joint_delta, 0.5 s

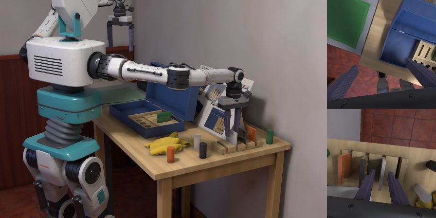R joints 61 88 -67 72 -89 84 -74, 362 -653 74, 1 0 -100, -85 53 0, 34. L joints 131 11 -113 63 -49 97 -133, 503 75 357, 0 0 -100, 0 -100 0, 128. Torso joints 395. Base. Camera -1256 -1378 744, 79 53 -31, 56 -83 0

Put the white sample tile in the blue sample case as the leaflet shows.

R491497494498503485499466 B500500500
